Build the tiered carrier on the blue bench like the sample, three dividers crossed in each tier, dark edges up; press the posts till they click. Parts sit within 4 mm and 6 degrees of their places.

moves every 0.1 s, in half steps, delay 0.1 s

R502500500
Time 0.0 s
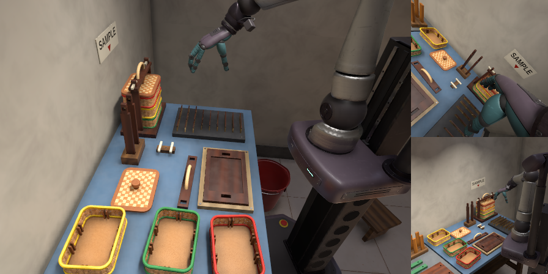C539 R512600463500600500402500481096t515488623i521606624m504606625r487607622l472604602e599510420

R502494500
R502484500e500484500
R500466500e500466500
R500448500e500450500
R500432500e501442496
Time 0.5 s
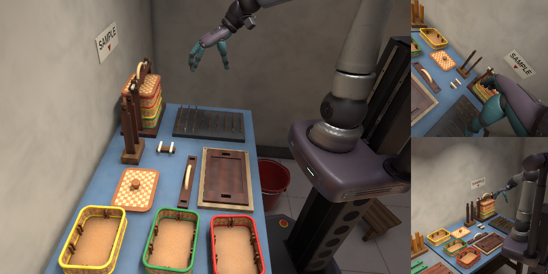C539 R512596463500600500402500481096t515488623i521606624m504606625r487607622l472604602e599507420

R502430500e501440496
R502432500e501440496
R502440500e500442500
R502444500e500442500
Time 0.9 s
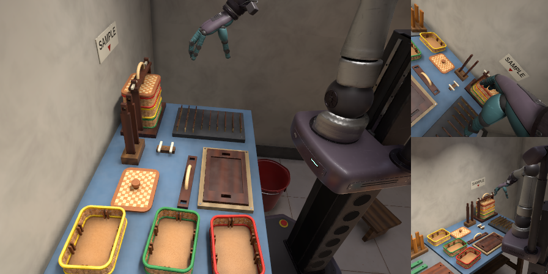C539 R512586463500600500402500481096t515488623i521606624m504606625r487607622l472604602e599497419

R502444500e500442500
R502444500e500442500
R500450500e499444504
R500466498e499454506
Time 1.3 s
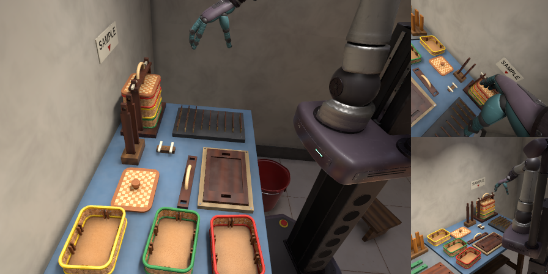C539 R512578463500600500402500481096t515488623i521606624m504606625r487607622l472604602e599490419

hold
hold
hold
hold
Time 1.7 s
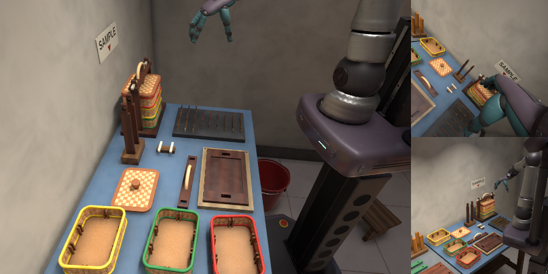C539 R512574463500600500402500481096t515488623i521606624m504606625r487607622l472604602e599485420

B500501498
B500508489
R502498500 B501521473
B502535456
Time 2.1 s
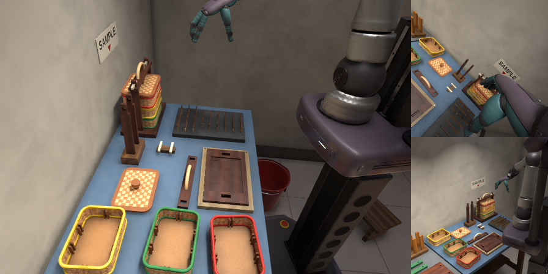C539 R513574464500600500402500483096t515488623i521606624m504606625r487607622l472604602e599485419

B504546443
B505551436
B505551434
B504546439
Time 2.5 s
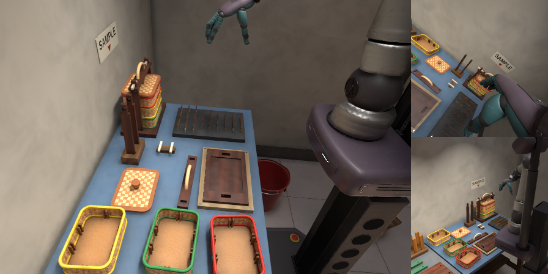C539 R528574460500600500400500502096t515488623i521606624m504606625r487607622l472604602e603485399

B503538450
B502526466
B501512484
hold
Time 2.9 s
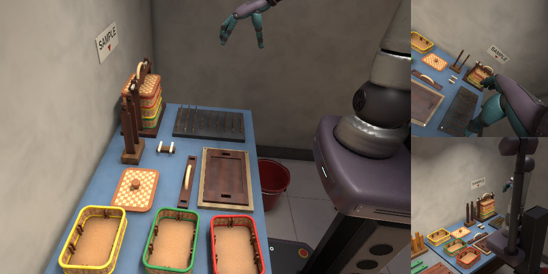C539 R536574457500600500401500513096t515488623i521606624m504606625r487607622l472604602e604485390

hold
hold
hold
hold
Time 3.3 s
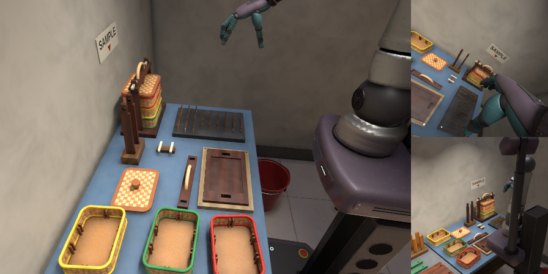C539 R536574458500600500401500513096t515488623i521606624m504606625r487607622l472604602e604485390

hold
hold
hold
hold
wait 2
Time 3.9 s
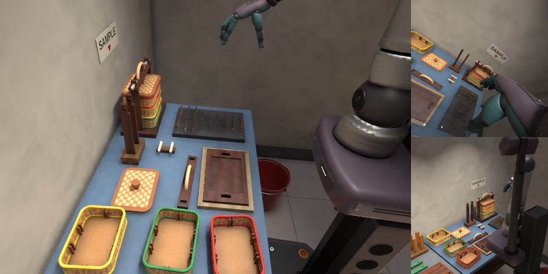C539 R536574458500600500401500513096t515488623i521606624m504606625r487607622l472604602e604485389

Ri501500500r500492501l500499501
Ri502500500m501500500r500462496l502480507
Rm502500500r502438471l505448498
Ri502500500m502500500r503448450l507439471
Rr503476452l505461452
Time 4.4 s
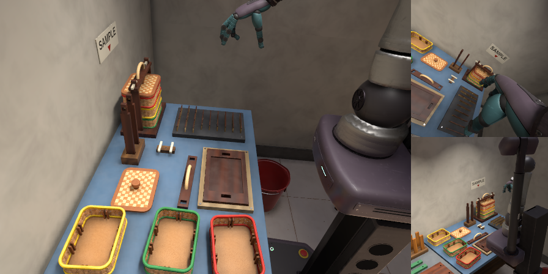C539 R536574458500600500401500513096t515488623i523605624m506606625r489544592l477550598e604485389

Rl502488465
Rl500501484
hold
R496506489t500511501i500485501m500488500l500501497
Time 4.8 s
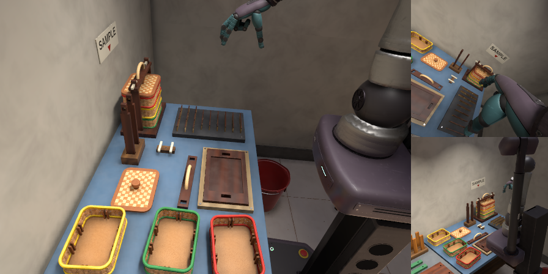C539 R536574458500600500401500513096t515488623i524605624m506606625r490540567l478539561e604485389

R487518470t500512501
R472534444500498500500t500513501i500488500m500488500
R457548418500498498500t500512500i500489500m500488500
R448560399t500512500i500488500m500488500
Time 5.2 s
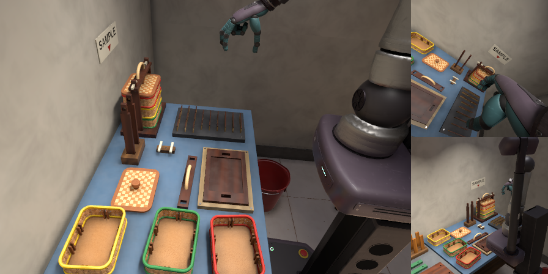C539 R533577453500600500401500512074t515502625i524589625m506592625r490540566l478539560e604484388

R444566390500498498500t500511500i500489500m500488500
R444570386500496498500t500511500i500488500m500488500
R444570386t500510500i500488500m500488500
R443570384500496498500t500510500i500489500m500488500
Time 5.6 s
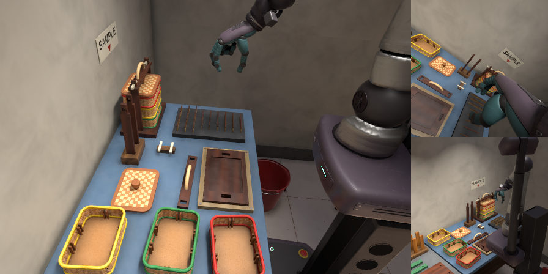C539 R524588436501600500401501511044t515516625i524573626m506576625r490540566l478539560e602484386

R441570384t500510500m500495500
R441568384500498498500t500509500m500494500
R442568386t500504500
R442568386500496500500t500502499i500498499m500498499
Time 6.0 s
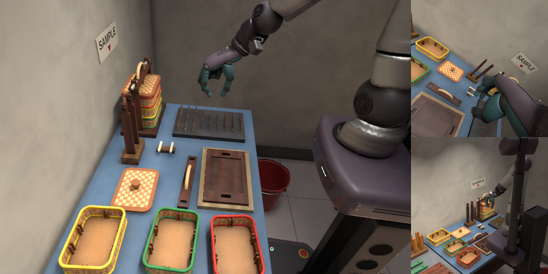C539 R515599418503600500401503510023t515528625i524565626m506566626r490540566l478539560e598485390

R442570386500496500500t501509497i499495498m500495498r500501498l501500498
R443570384500496498500t500501500i499500500m500499500r500501500l501500500
R443570384i500502501
R441570384r500500501
